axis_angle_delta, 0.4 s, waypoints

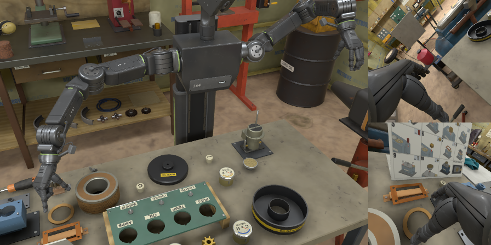R 545 -656 73, 22 24 -95, 74 -67 0, 60, tips 13 -11 103, 13 88 104, 5 37 63, -9 34 56, -18 33 51. L 406 419 348, 0 0 -100, -100 0 0, 81, tips 13 10 103, 18 -89 104, 3 -90 105, -11 -90 102, -24 -88 86. Base. Camera 1315 -452 850, -79 22 -57, 27 96 0

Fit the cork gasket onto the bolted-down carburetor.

right position: 0.2 -0.2 -6.4; rotation: 0.07 -0.30 -0.95 2.3; thumb: 0.0 0.0 0.0; index: 0.0 0.1 0.0; middle: 0.0 0.0 0.0; ring: 0.0 0.0 0.0; little: 0.0 0.0 0.0
left position: 0.0 0.0 0.0; rotation: -0.93 0.36 0.03 0.1
base: 0.0 0.0 0.0
